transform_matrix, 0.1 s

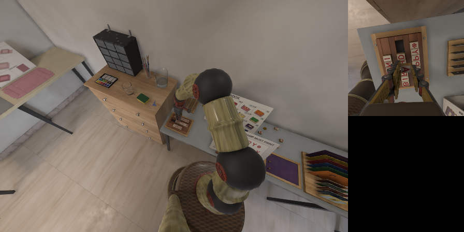R 536 212 98, -1 -3 -100, 91 -42 0, 25. Base. Camera 45 203 960, 50 6 -86, 12 -99 0
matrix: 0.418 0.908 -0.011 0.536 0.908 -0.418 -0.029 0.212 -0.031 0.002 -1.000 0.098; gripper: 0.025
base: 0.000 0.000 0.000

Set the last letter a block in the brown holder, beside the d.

matrix: 0.354 0.935 -0.006 0.541 0.935 -0.354 -0.004 0.251 -0.006 -0.004 -1.000 0.081; gripper: 0.020
